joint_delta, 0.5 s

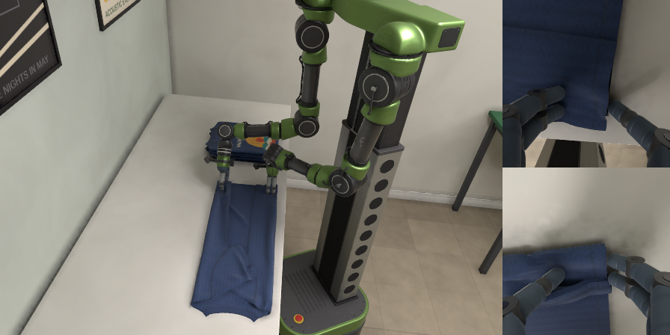R joints 25 -10 94 40 -83 88, 390 -288 22, 0 0 -100, -46 -89 0, 48, tips 0 -33 145, 12 32 146, -12 32 147. L joints -67 1 82 35 -60 118, 198 -192 22, 0 0 -100, -46 -89 0, 48, tips 0 33 145, 12 -32 146, -12 -32 146. Torso joints 755. Base. Camera 863 1068 1175, -33 -73 -59, -93 37 5

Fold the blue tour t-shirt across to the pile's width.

R500503487501507494501t500500500i500500500m500500500 L500502489503507494500t500500500i500501501m500500500 B500500500
